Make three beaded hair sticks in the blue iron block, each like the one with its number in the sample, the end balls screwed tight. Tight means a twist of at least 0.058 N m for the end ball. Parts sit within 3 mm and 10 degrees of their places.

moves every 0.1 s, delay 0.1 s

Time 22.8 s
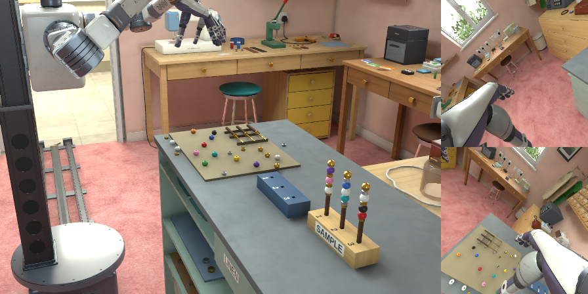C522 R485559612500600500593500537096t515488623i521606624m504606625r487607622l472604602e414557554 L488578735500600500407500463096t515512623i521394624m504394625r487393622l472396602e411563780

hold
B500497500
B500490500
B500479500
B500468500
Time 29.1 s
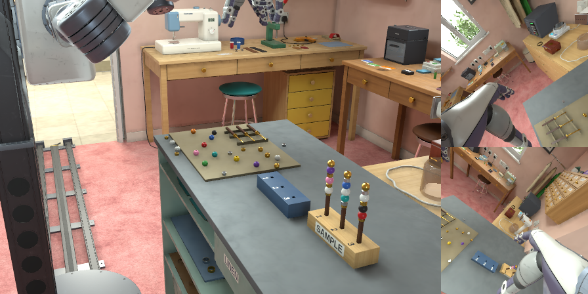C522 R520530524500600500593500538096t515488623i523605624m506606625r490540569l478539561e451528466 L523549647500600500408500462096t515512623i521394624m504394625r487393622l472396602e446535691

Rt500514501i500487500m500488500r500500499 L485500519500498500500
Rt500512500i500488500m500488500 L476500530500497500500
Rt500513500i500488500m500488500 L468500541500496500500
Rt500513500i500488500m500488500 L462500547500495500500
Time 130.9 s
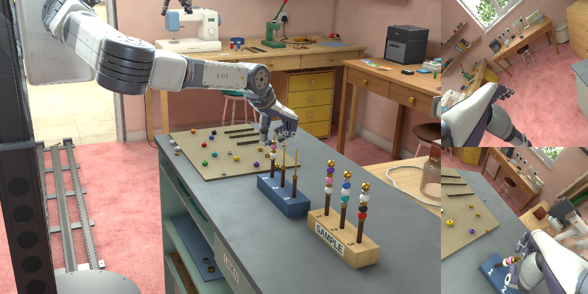C522 R539613542501600499577500563013t517527607i517567608m507543574r490540565l478539557e461546472 L458549723500600500422500437096t515512623i521394624m504394625r487393622l472396602e368537732

R500499500
R500494500
R500485500
R499469500
R499461503t500499500i500501500
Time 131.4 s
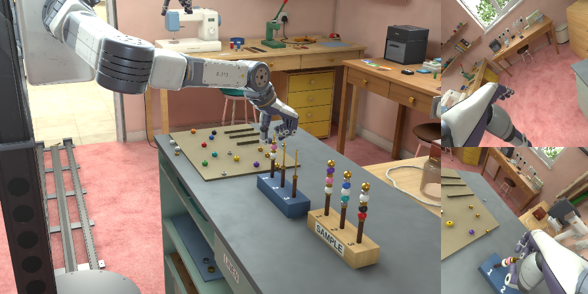C522 R539612542501600499577500563013t517527607i517567608m507543574r490540566l478538559e461545472 L458549723500600500422500437096t515512623i521394624m504394625r487393622l472396602e368537732

R496477516e505494502
R493505531e513507509
R491530542e519515514
R490542546e521524518
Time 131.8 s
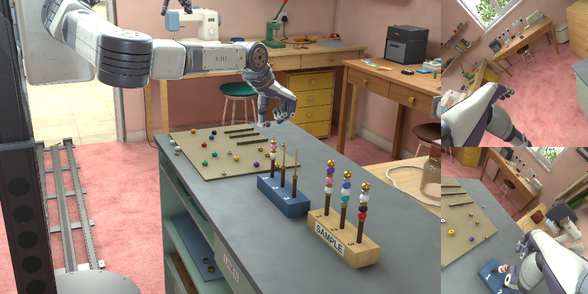C522 R538601545501600499577500563014t517527607i517568608m507543574r490540566l478538559e462543472 L458549723500600500422500437096t515512623i521394624m504394625r487393622l472396602e368537732

R490544546
R489544546501500500500
R489543543
R491543537
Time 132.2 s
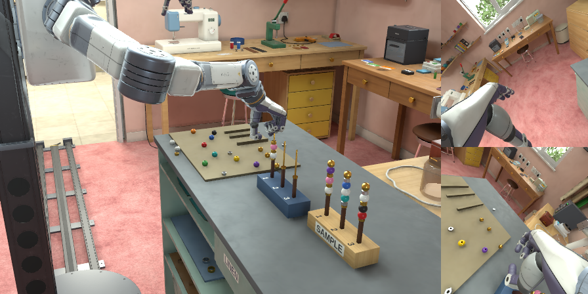C522 R533618564500600500577500563014t517526607i517568608m507543574r490540566l478538559e470553481 L458549723500600500422500437096t515512623i521394624m504394625r487393622l472396602e368537732

R494540527
R496535517
R498528508
R498521504
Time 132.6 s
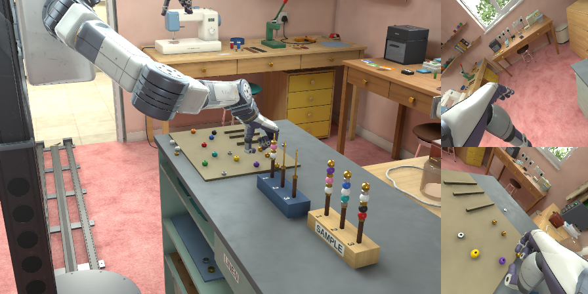C522 R530633575500600500577500563014t517526607i517568608m507543574r490540566l478538559e474563489 L458549723500600500422500437096t515512623i521394624m504394625r487393622l472396602e368537732

R500512501
hold
hold
hold
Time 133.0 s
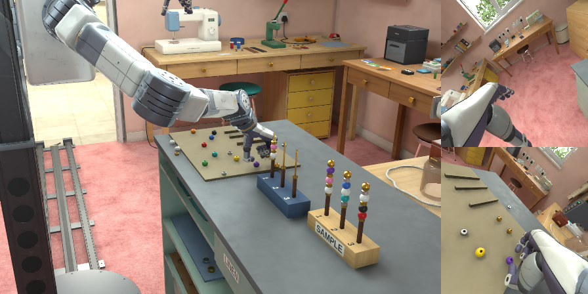C522 R530639576500600500577500563014t517526607i517568608m507543574r490540566l478538559e474566490 L458549723500600500422500437096t515512623i521394624m504394625r487393622l472396602e368537732

hold
R500503500
R499507500
R499511500
R499512500
R500511500
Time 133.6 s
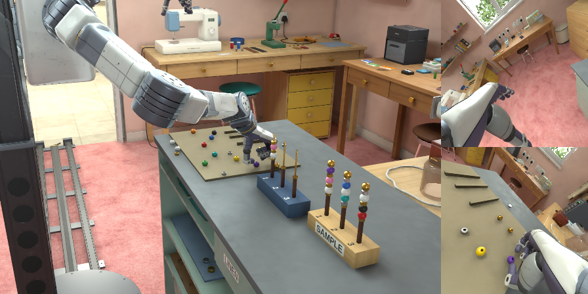C522 R530641576501600500577500563014t517526607i517568608m507543574r490540566l478538559e474567491 L458549723500600500422500437096t515512623i521394624m504394625r487393622l472396602e368537732

R500510500
hold
hold
hold
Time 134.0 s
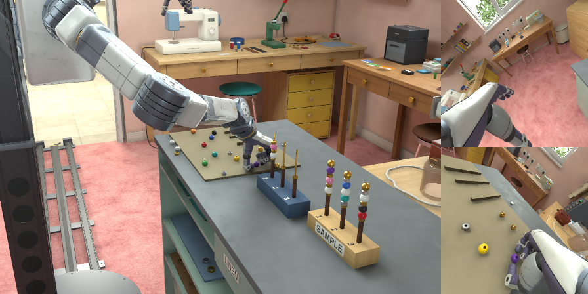C522 R530645576500600500577500563014t517526607i517568608m507543574r490540566l478538559e474569491 L458549723500600500422500437096t515512623i521394624m504394625r487393622l472396602e368537732

Rt500505500i500495500
hold
Ri501495500
Ri501495500
Ri501495500
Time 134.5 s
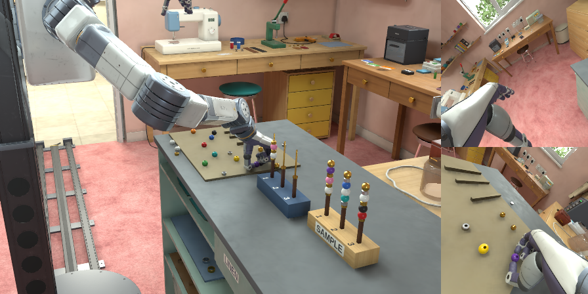C522 R530645576500600500577500563007t517531607i518563608m507543574r490540566l478538559e474569491 L458549723500600500422500437096t515512623i521394624m504394625r487393622l472396602e368537732

Rt500502500i500495500
Rt501499499i500499499
Rt501502498i500498498m500500497r500500497l501501498
hold
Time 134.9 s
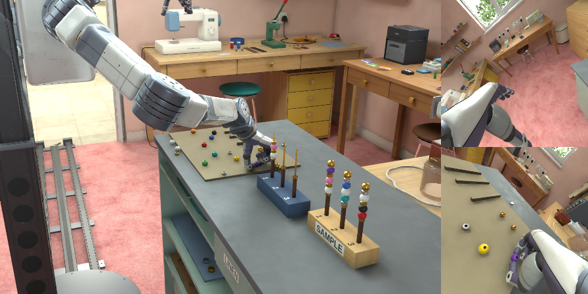C522 R530645576500600500577500563005t517531607i518560608m507543574r490540566l478538559e474569491 L458549723500600500422500437096t515512623i521394624m504394625r487393622l472396602e368537732

Rt500504498i500496499m500500497r500500497l501501497
Rt500503499m500500497r500500497
Ri501496499m500500497l500500498
Rm500500497r500500497l500500498
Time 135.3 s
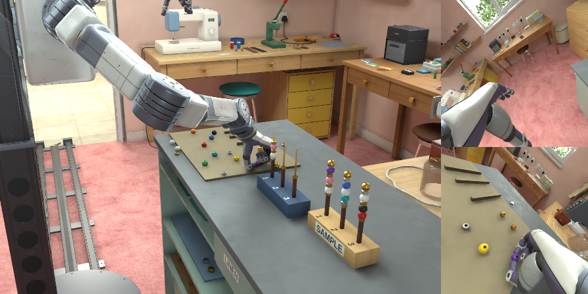C522 R530645576500600500577500563004t518532606i518559608m507543571r490540562l479540556e474569491 L458549723500600500422500437096t515512623i521394624m504394625r487393622l472396602e368537732

R500500500m500500497r500500497l500500498
R500497500
R500491500m500500497r500501498l500501499
R500482500
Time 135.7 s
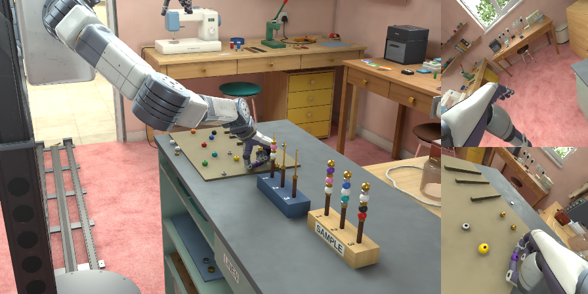C522 R530644576500600500577500563004t518532606i519560608m507543567r490540559l479540553e474569491 L458549723500600500422500437096t515512623i521394624m504394625r487393622l472396602e368537732

R501474498
R502464490m500501499r500501499l500501499
R505457480e496471482
R507454471
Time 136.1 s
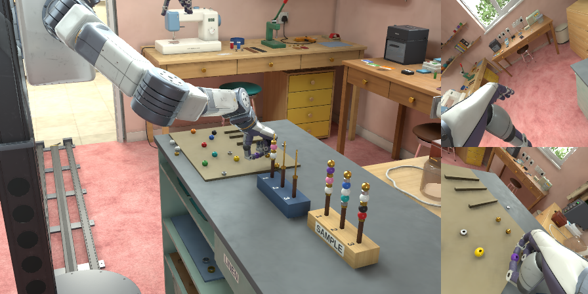C522 R530636575501600500577499563004t518532606i519560608m507544565r490541558l478541553e474565489 L458549723500600500422500437096t515512623i521394624m504394625r487393622l472396602e368537732

R508456465
R508456462
R509456461
R508457461
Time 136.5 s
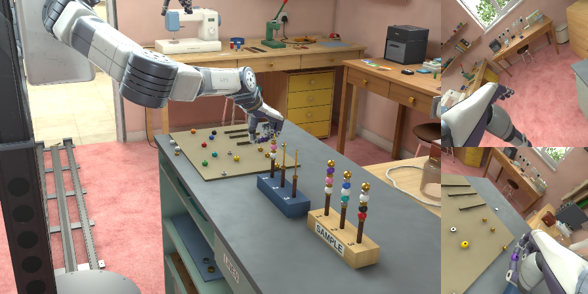C522 R533619563501600500577499563004t518532606i519560608m507544564r490542558l478541552e470553480 L458549723500600500422500437096t515512623i521394624m504394625r487393622l472396602e368537732

R508458462
R508460464
R508466468
R506483475
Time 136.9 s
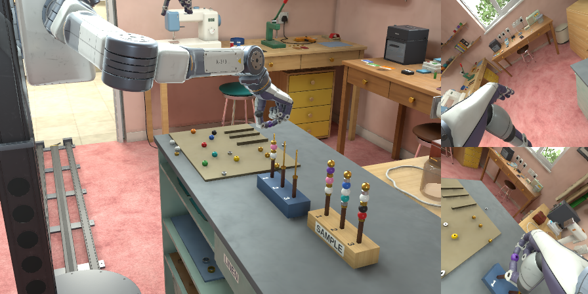C522 R536602549501600500577499563004t518532606i519560608m507544564r490542558l478541552e462544473 L458549723500600500422500437096t515512623i521394624m504394625r487393622l472396602e368537732

R505499482
R502511491
R501513497
R500510500
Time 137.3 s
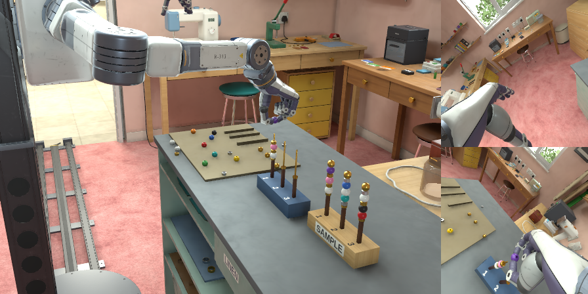C522 R538599541500600500577499563004t518532606i519560608m507544564r490542558l478541552e460541471 L458549723500600500422500437096t515512623i521394624m504394625r487393622l472396602e368537732

hold
hold
hold
hold
hold
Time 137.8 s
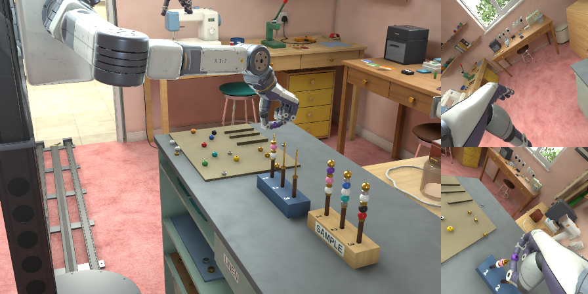C522 R538602541500600500577500563004t518532606i519560608m507544564r490542558l478541552e460542471 L458549723500600500422500437096t515512623i521394624m504394625r487393622l472396602e368537732

hold
R500501500
R500502499
R500504499
R500506499
R500506499
R500506499
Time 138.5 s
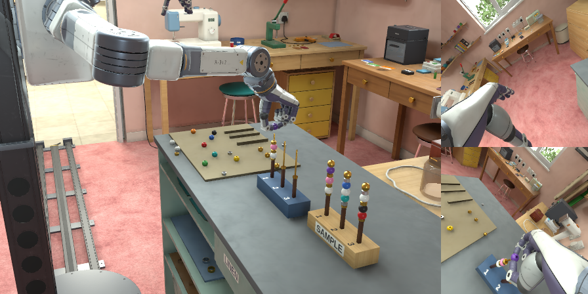C522 R538603541500600500577500563004t518532606i519560608m507544564r490542558l478541552e460542471 L458549723500600500422500437096t515512623i521394624m504394625r487393622l472396602e368537732

R500505500
R500505500
hold
R500503500
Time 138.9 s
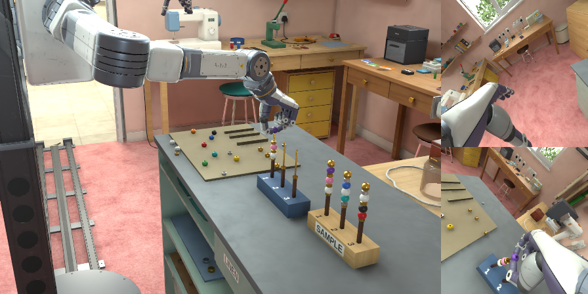C522 R538605541500600500577500563004t518532606i519560608m507544564r490542558l478541552e460542471 L458549723500600500422500437096t515512623i521394624m504394625r487393622l472396602e368537732

R500503500
R500505500
R500506500
R500506500
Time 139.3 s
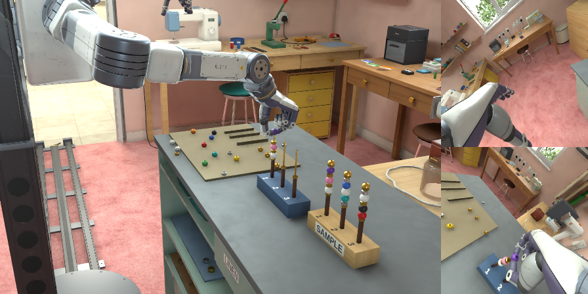C522 R538606541500600500577500563004t518532606i519560608m507544564r490542558l478541552e460543471 L458549723500600500422500437096t515512623i521394624m504394625r487393622l472396602e368537732

R500506500
R500506500
R500507500
R500506500
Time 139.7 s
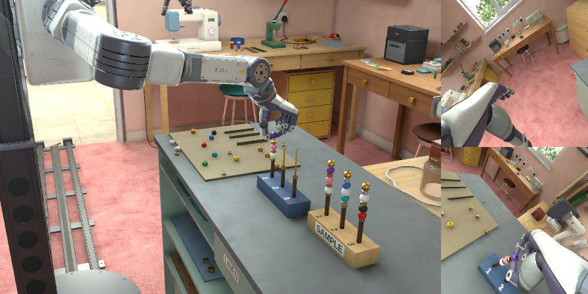C522 R538609541500600500577500563004t518532606i519560608m507544564r490542558l478541552e460543471 L458549723500600500422500437096t515512623i521394624m504394625r487393622l472396602e368537732

R500504500t500501499i500498499
Rt500500499i500499500
Rt500498500i500502500
R500500500t500495500i500504500
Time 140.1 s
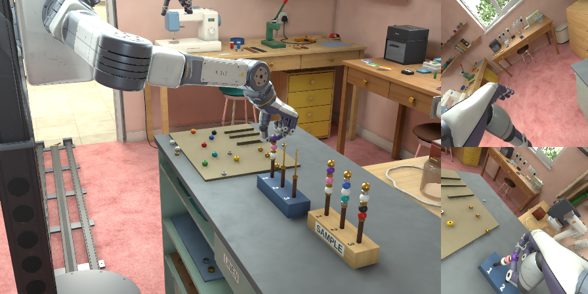C522 R538611541500600500577500563005t518532606i518560608m507544564r490542558l478541552e461544471 L458549723500600500422500437096t515512623i521394624m504394625r487393622l472396602e368537732

Rt499492500i499508499m500500503r500500502l500500502
Rt500494501m500499506r500498503l500499504
Rt500498500i499504500m500500506r500499506
Rt500501500m500500506r500499505l501498504
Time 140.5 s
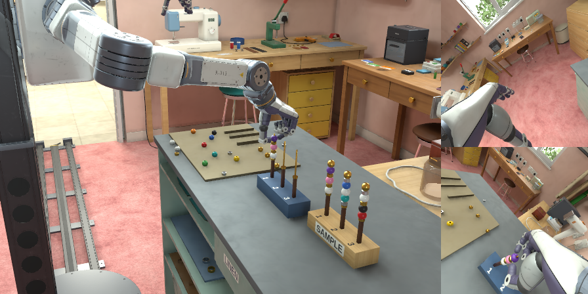C522 R538611541500600500577500563015t517525606i518567607m507544567r490541559l478541554e461544471 L458549723500600500422500437096t515512623i521394624m504394625r487393622l472396602e368537732

Rm500500504r500500504
Rm500500503l501499503
Rr500500502
hold
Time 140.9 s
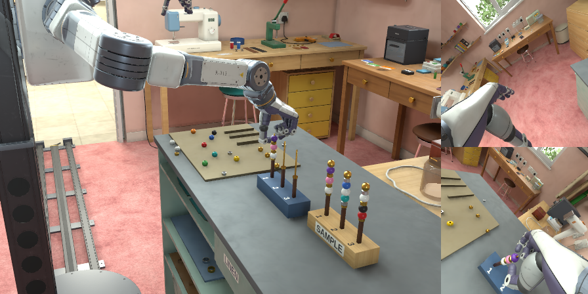C522 R538611541500600500577500563015t517526606i517568608m507544574r490540565l479539559e461544471 L458549723500600500422500437096t515512623i521394624m504394625r487393622l472396602e368537732

hold
R500494500
R500487500
R500473500
R497465501
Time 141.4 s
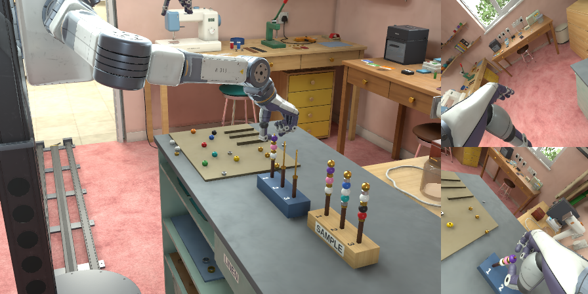C522 R538607541500600500577500563015t517526606i517568608m507544574r490540566l479539559e460543471 L458549723500600500422500437096t515512623i521394624m504394625r487393622l472396602e368537732

R485470510t500503499i500497499m500500499r500500499l500500499
R471486520t500501500i500499500m499500501r499500500l500500501
R463510525t500502499i500498499m499500500r500500499l500500499
R463528525500499501500t500499500i500500501m500500501r500500501l500500501
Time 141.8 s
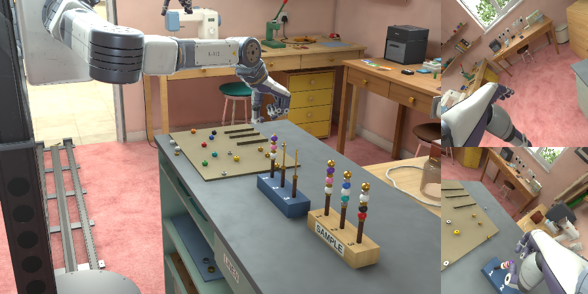C522 R532599545501600500577499563013t517527606i517567607m506544574r490540566l479539559e458540469 L458549723500600500422500437096t515512623i521394624m504394625r487393622l472396602e368537732

R465540523t500500501
R467544523t500500501
R468545522500499500500
R468545522
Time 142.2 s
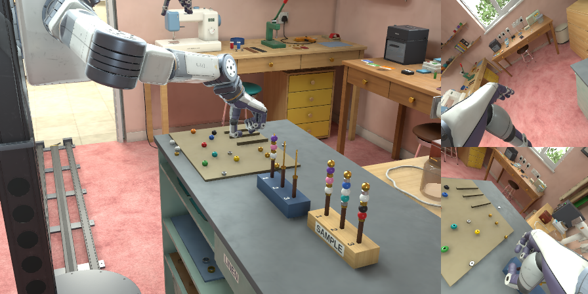C522 R518613554500600500577500564013t517527607i517567608m506544574r490540566l479539560e458542470 L458549723500600500422500437096t515512623i521394624m504394625r487393622l472396602e368537732

R472543519
R477541516e509518508
R484537511
R491532507
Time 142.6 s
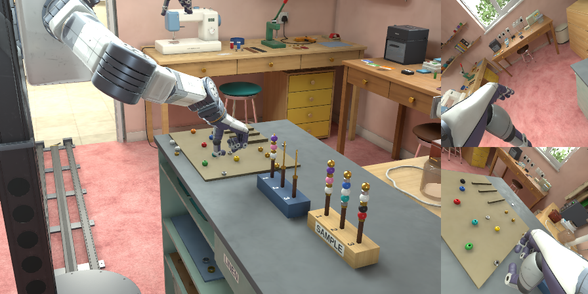C522 R508629560500600500576500564012t517528607i517567608m506544574r490540566l479539560e461549472 L458549723500600500422500437096t515512623i521394624m504394625r487393622l472396602e368537732

R495526503
R498518501
R499510500
hold
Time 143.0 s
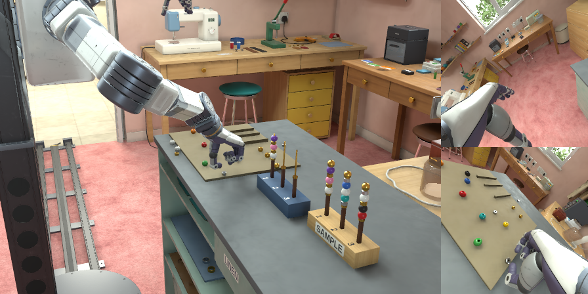C522 R506638562500600500576500564012t517528607i517567608m506544574r490540566l479539560e462554475 L458549723500600500422500437096t515512623i521394624m504394625r487393622l472396602e368537732

hold
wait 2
R500504500
R500508500
R500511500
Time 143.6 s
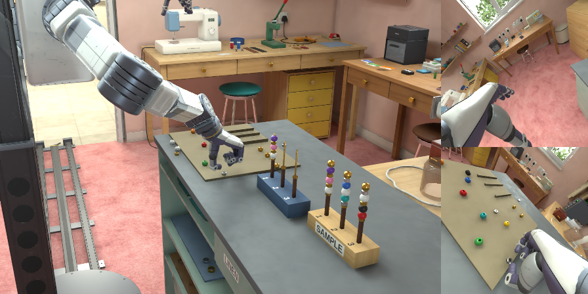C522 R506639562500600500576500565012t517528607i517567608m506544574r490540566l479539560e462555475 L458549723500600500422500437096t515512623i521394624m504394625r487393622l472396602e368537732

R500511500
R500511500
R500510500
R500506500
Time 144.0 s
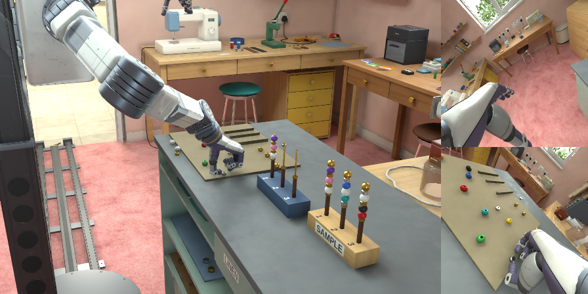C522 R506643562500600500576500565012t517528607i517567608m506544574r490540566l479539560e463557476 L458549723500600500422500437096t515512623i521394624m504394625r487393622l472396602e368537732

hold
hold
Rt500505500i500495500
hold
Ri500495500
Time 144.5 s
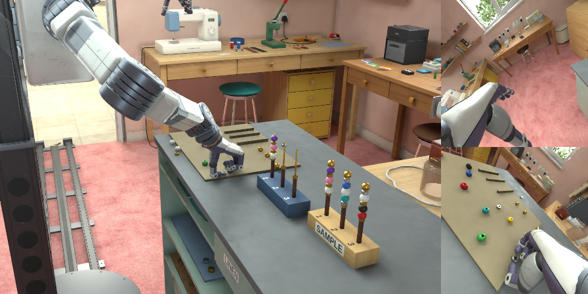C522 R506645562500600500576500564011t517529607i517566608m506544574r490540566l479539560e463558476 L458549723500600500422500437096t515512623i521394624m504394625r487393622l472396602e368537732

Ri500495500
Ri500495500
Rt500501499i500495500
Rt500501500i500498500
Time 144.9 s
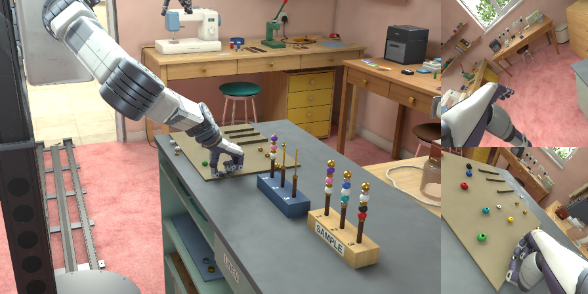C522 R506645562500600500576500565004t517533607i518559608m506544574r490540566l479539560e463558476 L458549723500600500422500437096t515512623i521394624m504394625r487393622l472396602e368537732

Rt500501499i500499499m500500499r500500499l500500499
Rt501503498i501498498m500500497r500500497l501500497
hold
Rt501504499i501496499m500500497r500500497l501501497
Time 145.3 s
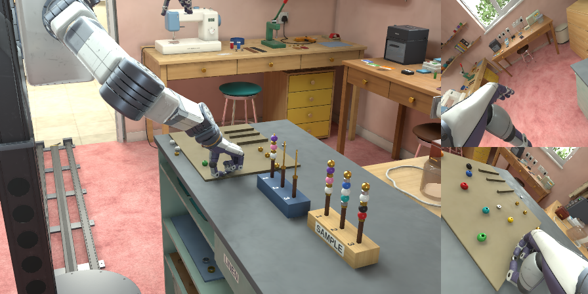C522 R506645562500600500576500565003t517533606i518558607m507544573r490540565l479539559e463558476 L458549723500600500422500437096t515512623i521394624m504394625r487393622l472396602e368537732

Rt500503499i500496499m500500497r500500497l501500497
Rm500500497r500500497
Rm500500497r500500497l500500498
R500498500m500500497r500500497l500501498
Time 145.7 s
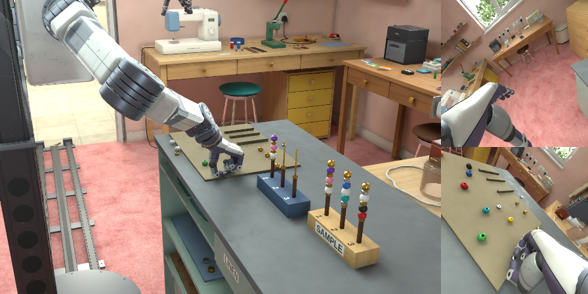C522 R506645562500600500576500565002t518534606i518557607m507544569r490540561l479539555e463558476 L458549723500600500422500437096t515512623i521394624m504394625r487393622l472396602e368537732

R500494500
R500485499m500500497r500501498l500501499
R501474499
R505462496
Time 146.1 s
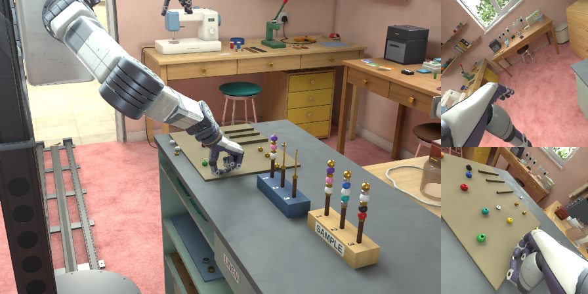C522 R506643562500600500576500565002t518534606i518557608m507544566r491540559l479540553e463557476 L458549723500600500422500437096t515512623i521394624m504394625r487393622l472396602e368537732

R512453489m500501500r499501499l500501499
R518447482
R523446478
R524445477
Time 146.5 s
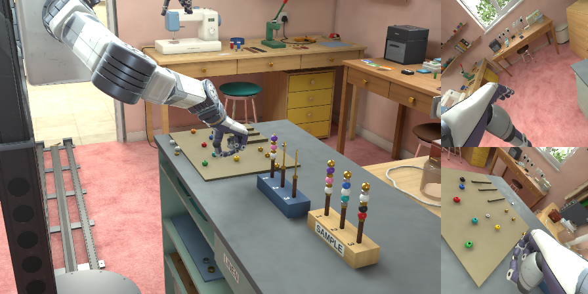C522 R510626558500600500576500564002t517534606i518558608m507545565r490541557l478541552e460548472 L458549723500600500422500437096t515512623i521394624m504394625r487393622l472396602e368537732

R526446476500501500500
R527448474
R530453471
R535462466
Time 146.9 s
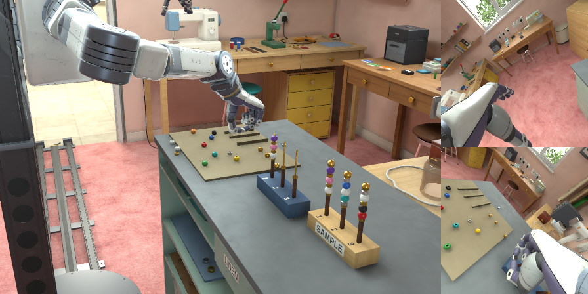C522 R520606549501600500577500564002t517534606i518558608m507545565r490542557l478542552e455539468 L458549723500600500422500437096t515512623i521394624m504394625r487393622l472396602e368537732

R541474462
R542487460500501500500
R540497463
R531505470500501500500
